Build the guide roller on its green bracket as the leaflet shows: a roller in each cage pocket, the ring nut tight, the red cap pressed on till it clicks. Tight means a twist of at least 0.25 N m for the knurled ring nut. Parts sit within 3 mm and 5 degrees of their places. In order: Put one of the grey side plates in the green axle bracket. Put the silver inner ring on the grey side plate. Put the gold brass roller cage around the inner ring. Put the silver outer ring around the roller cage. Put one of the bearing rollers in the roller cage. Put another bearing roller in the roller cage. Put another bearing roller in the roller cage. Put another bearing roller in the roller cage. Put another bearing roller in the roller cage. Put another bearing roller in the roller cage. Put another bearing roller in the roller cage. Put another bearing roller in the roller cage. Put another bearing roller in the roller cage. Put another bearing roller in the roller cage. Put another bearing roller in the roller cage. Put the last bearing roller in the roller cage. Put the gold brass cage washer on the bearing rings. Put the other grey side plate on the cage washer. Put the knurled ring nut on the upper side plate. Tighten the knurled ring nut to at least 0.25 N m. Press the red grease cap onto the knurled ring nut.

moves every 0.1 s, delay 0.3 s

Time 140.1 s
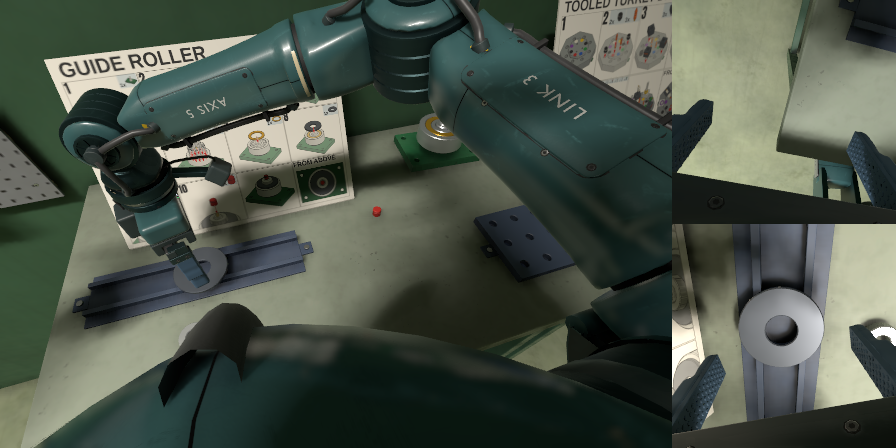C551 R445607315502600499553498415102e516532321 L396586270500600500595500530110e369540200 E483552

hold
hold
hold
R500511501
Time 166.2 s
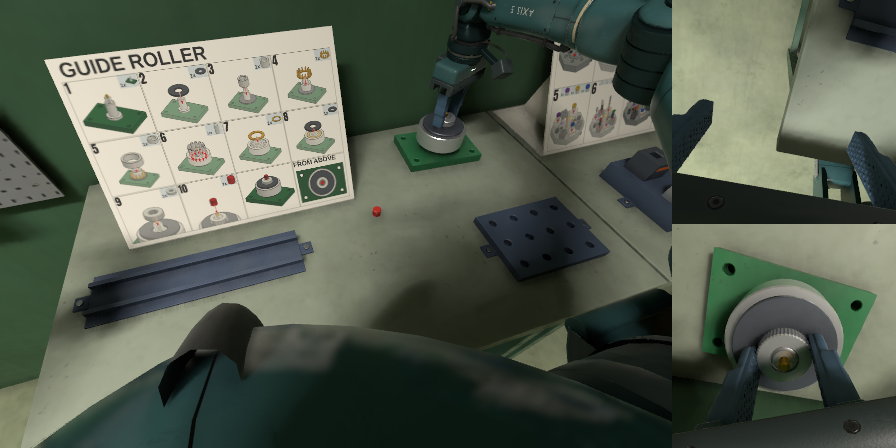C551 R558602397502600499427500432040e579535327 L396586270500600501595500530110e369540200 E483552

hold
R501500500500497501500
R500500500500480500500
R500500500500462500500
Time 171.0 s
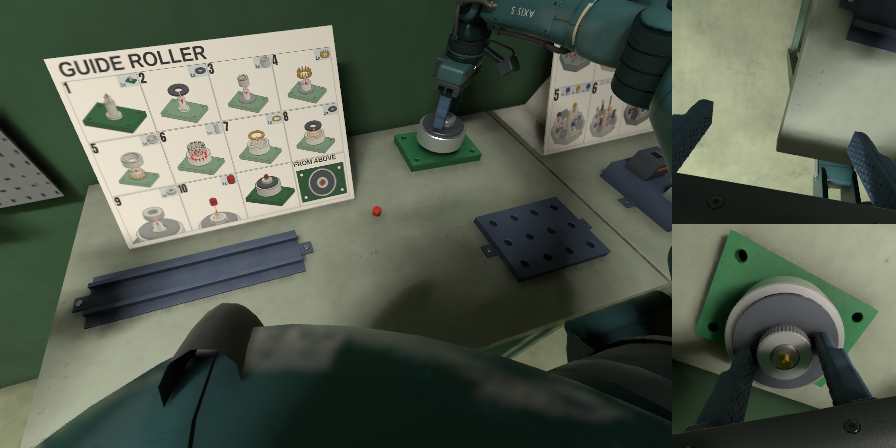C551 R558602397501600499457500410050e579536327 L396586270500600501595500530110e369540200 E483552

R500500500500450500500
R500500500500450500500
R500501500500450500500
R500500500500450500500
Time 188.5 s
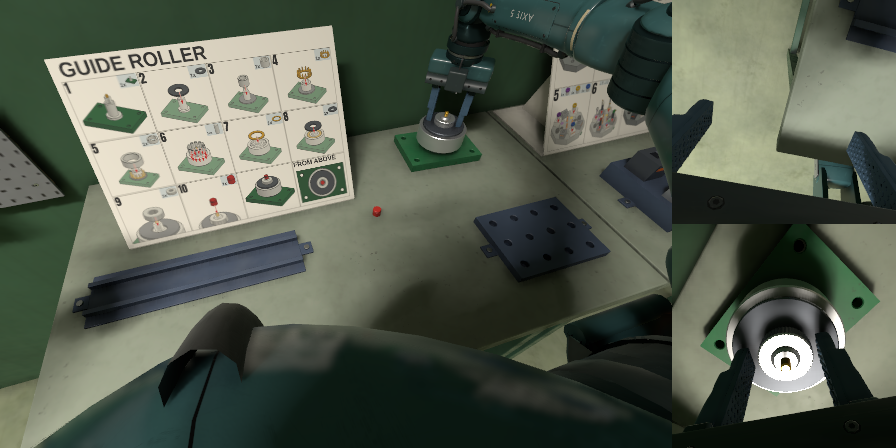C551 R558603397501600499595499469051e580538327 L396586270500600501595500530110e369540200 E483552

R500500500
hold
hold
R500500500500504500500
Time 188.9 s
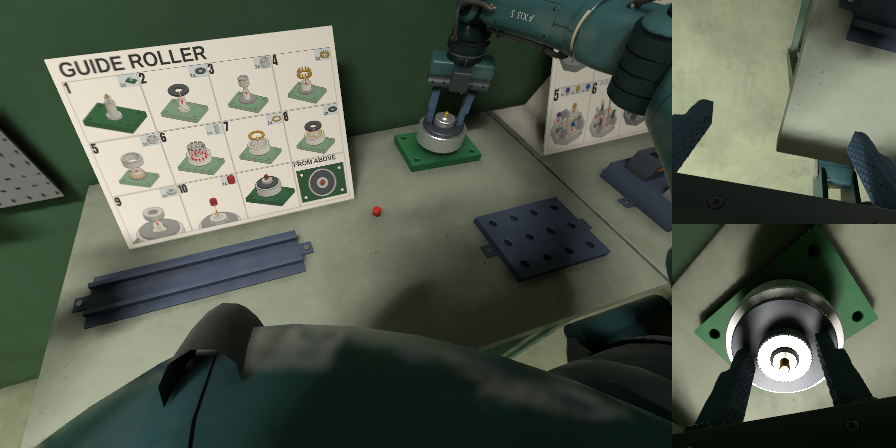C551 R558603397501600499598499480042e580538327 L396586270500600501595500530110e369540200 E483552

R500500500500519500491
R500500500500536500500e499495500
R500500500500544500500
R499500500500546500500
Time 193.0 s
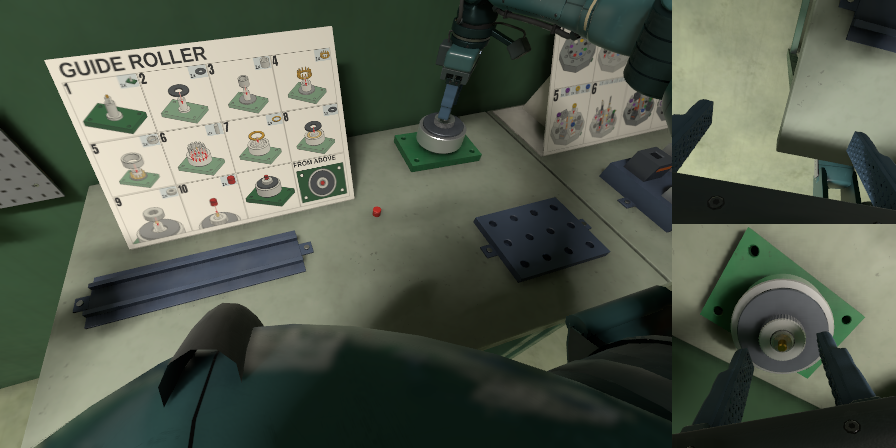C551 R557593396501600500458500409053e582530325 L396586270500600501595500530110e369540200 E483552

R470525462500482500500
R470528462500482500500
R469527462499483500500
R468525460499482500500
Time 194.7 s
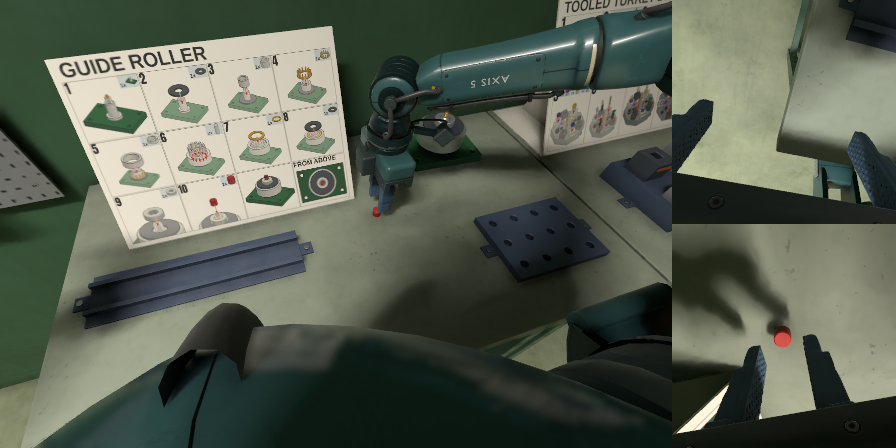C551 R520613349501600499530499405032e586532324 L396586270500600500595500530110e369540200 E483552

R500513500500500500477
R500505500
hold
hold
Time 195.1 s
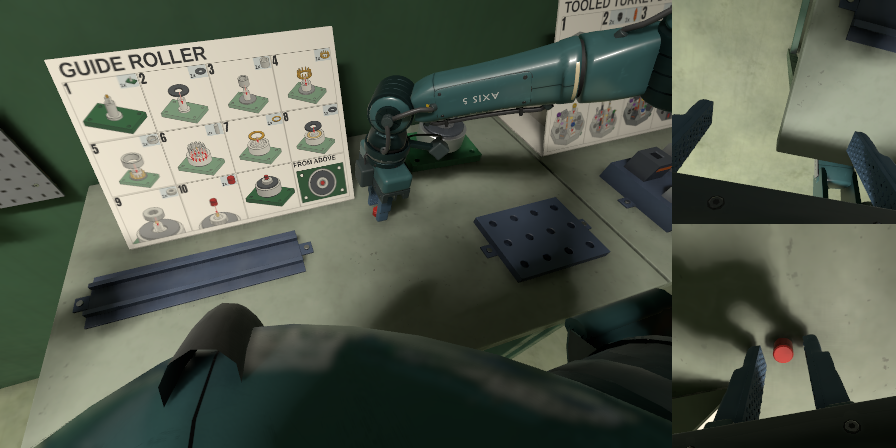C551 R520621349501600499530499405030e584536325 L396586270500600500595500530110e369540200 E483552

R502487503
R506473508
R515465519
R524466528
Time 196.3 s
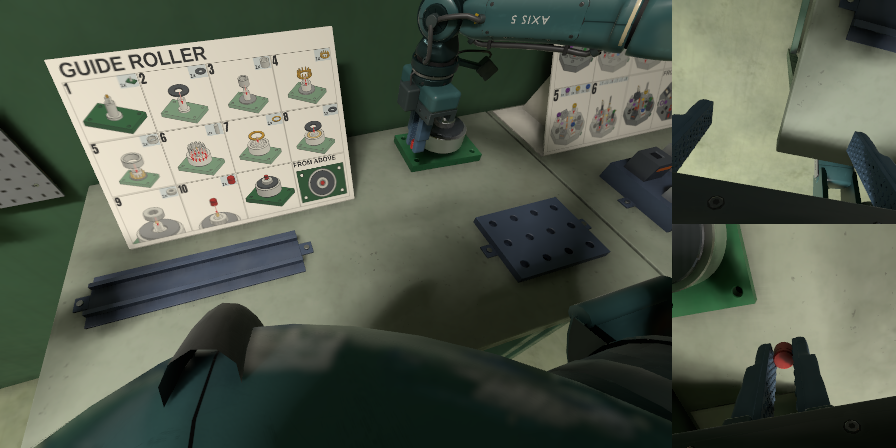C551 R539597373501600499530498405015e590529321 L396586270500600501595500530110e369540200 E483552

R526499534
R518502524
R509501512
R503501504
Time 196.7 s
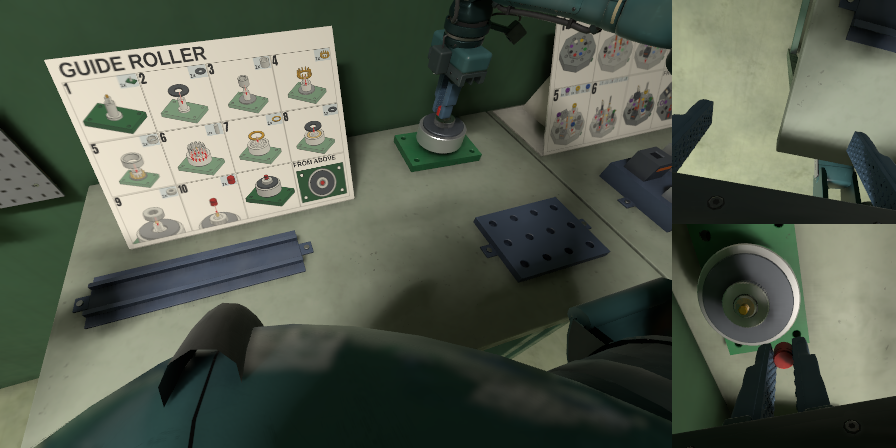C551 R553592391501600499530499405015e585530324 L396586270500600501595500530110e369540200 E483552

hold
hold
R499509501
R498516502
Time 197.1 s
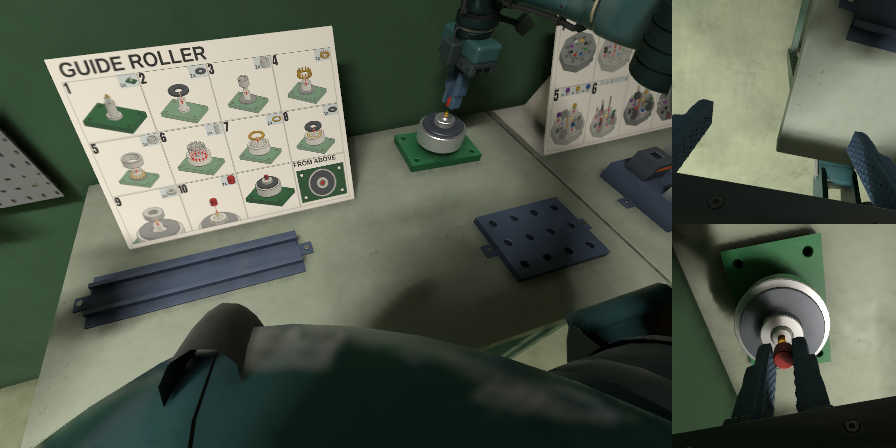C551 R558592397501600499530499405015e581532326 L396586270500600501595500530110e369540200 E483552

R498515501
R499509500
R500507500
R500510500
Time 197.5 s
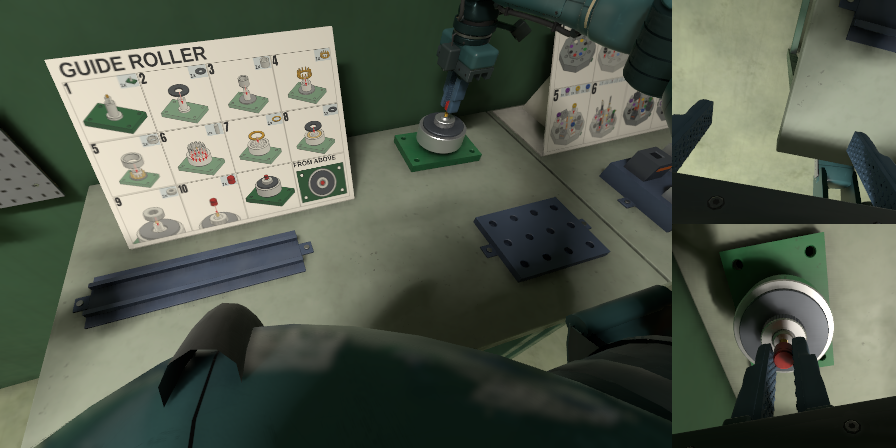C551 R558597397501600499530499405015e580534326 L396586270500600500595500530110e369540200 E483552

R500508501
R500510501
hold
hold
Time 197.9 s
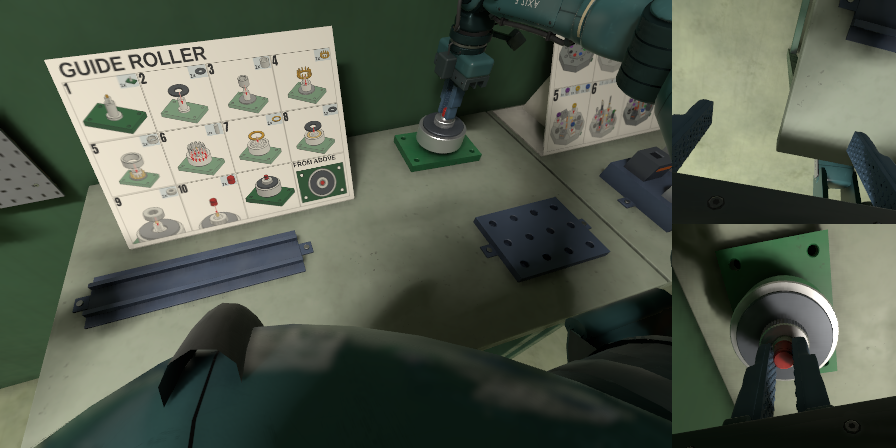C551 R558599397502600499530499405015e580534327 L396586270500600501595500530110e369540200 E483552

R500503501
R500498501
R499497501
hold
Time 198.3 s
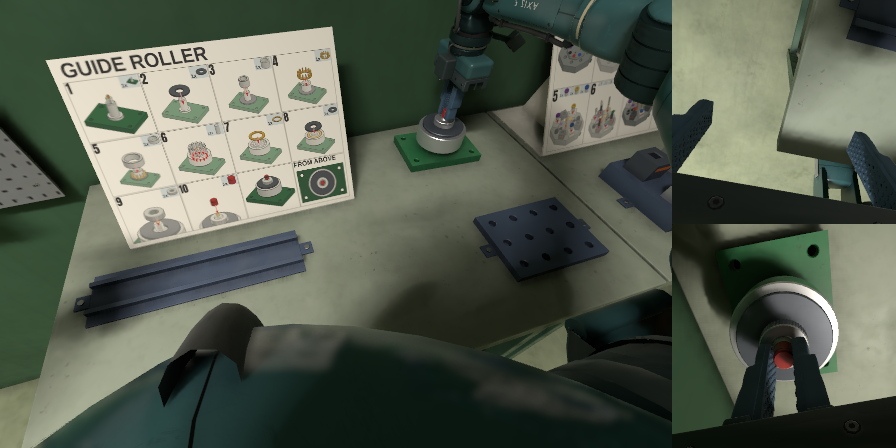C551 R558599398501600500530499405015e580535327 L396586270500600501595500530110e369540201 E483552

hold
hold
R499497501500500501512
hold
R500498500
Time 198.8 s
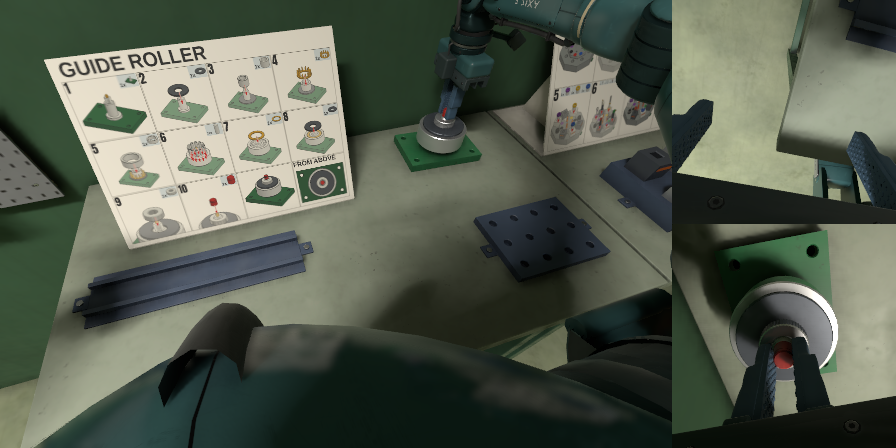C551 R558599397502600499530498405015e580534327 L396586270500600500595500530110e369540200 E483552

hold
hold
hold
R500491499
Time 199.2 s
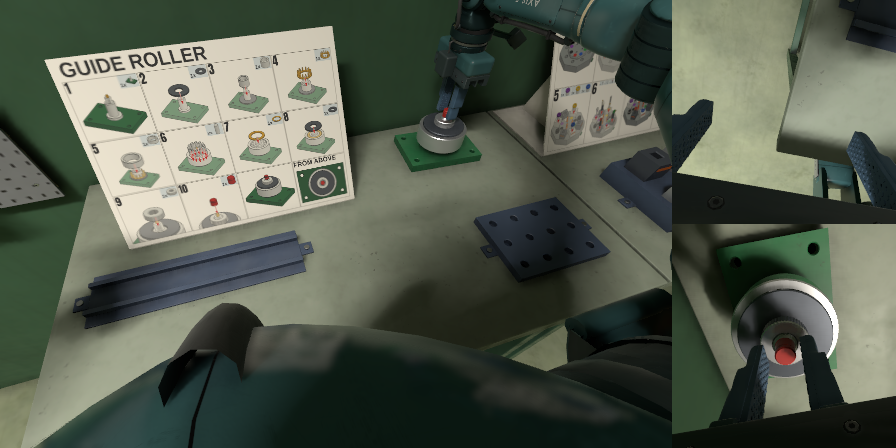C551 R558598397501600499530499405027e580534327 L396586270500600501595500530110e369540200 E483552

R501482495
R504480483
R506484470500500499533
R509488459e543487474
R509491454
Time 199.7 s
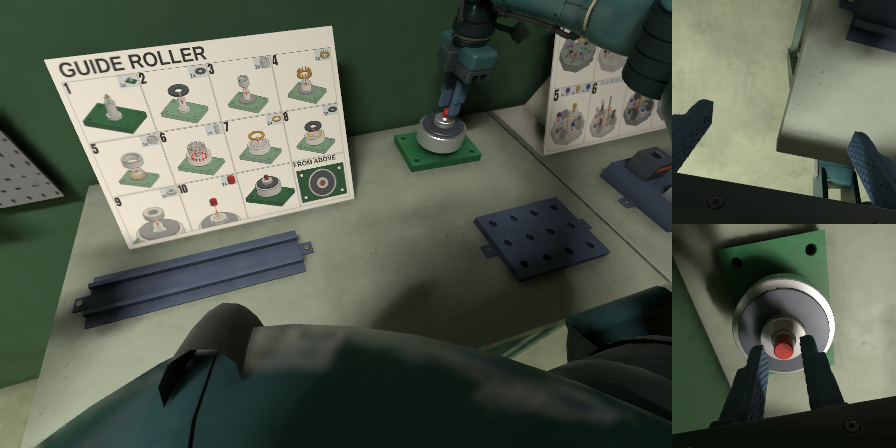C551 R558593396501600499530499405027e584531324 L396586270500600500595500530110e369540200 E483552

R510495451
R510496451
R510496452
R509496455
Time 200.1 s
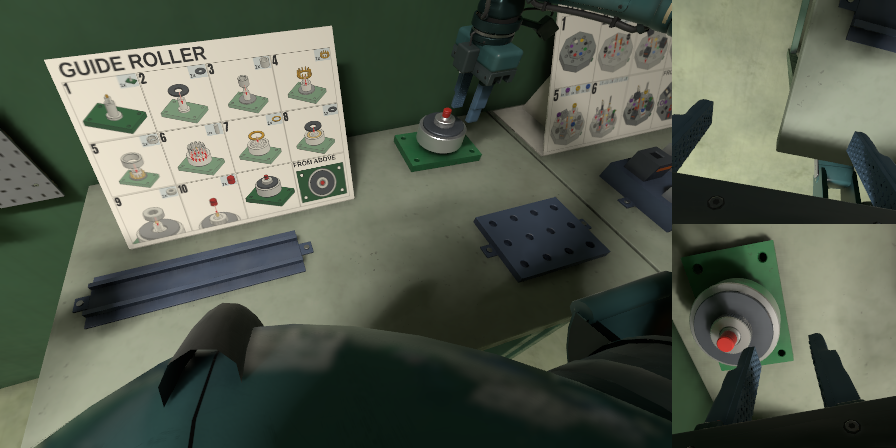C551 R561589381502600500530499405045e597528316 L396586270500600500595500530110e369540200 E483552

R507498465
R505499476
R503499488
R501500496
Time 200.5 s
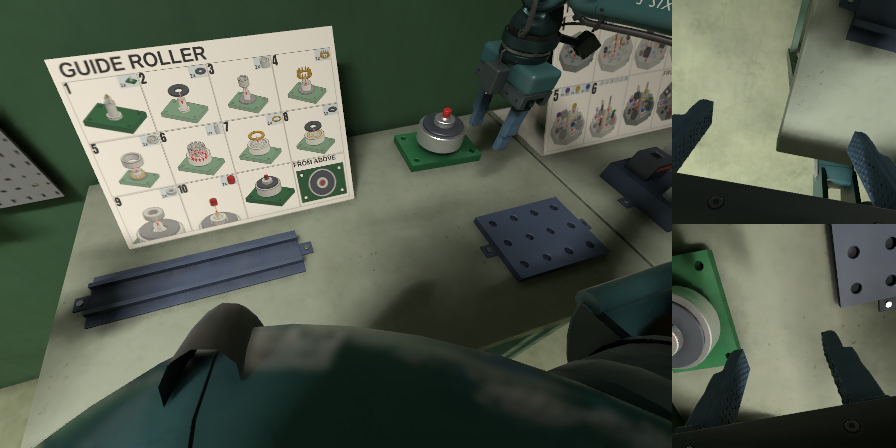C551 R565587360501600500530500405060e614531301 L396586270500600500595500530110e369540200 E483552

hold
hold
R500500500
hold
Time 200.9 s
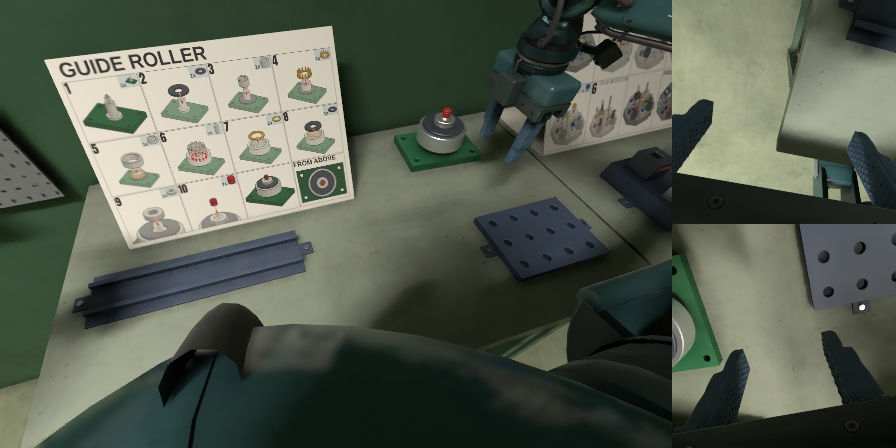C551 R566586355501600499530499405060e616532299 L396586270500600501595500530110e369540200 E483552

hold
hold
hold
hold
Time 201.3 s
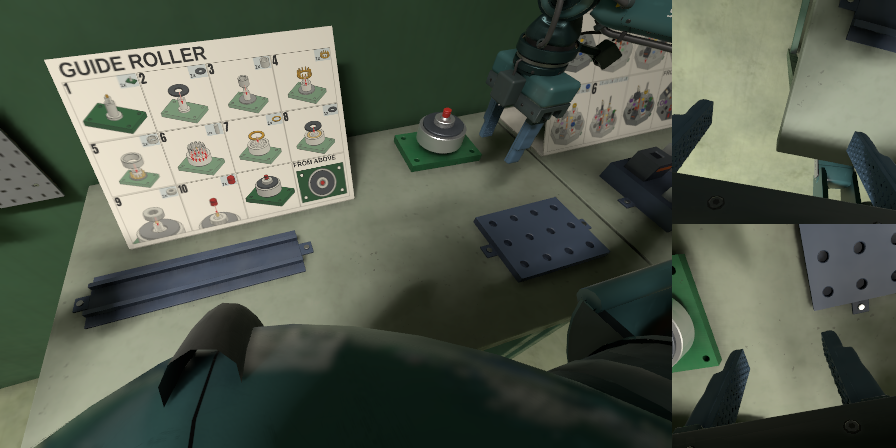C551 R566586355501600499530499405060e616532299 L396586270500600501595500530110e369540200 E483552

hold
hold
hold
hold
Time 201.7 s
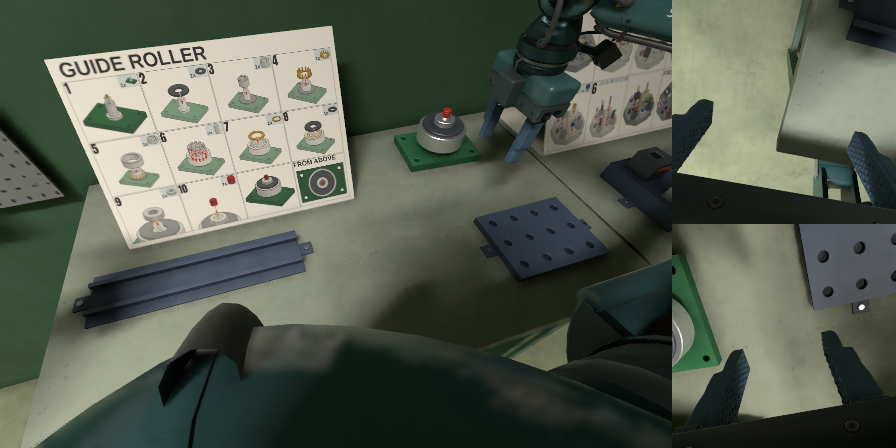C551 R566586355501600499530499405060e616532299 L396586270500600501595500530110e369540200 E483552

done
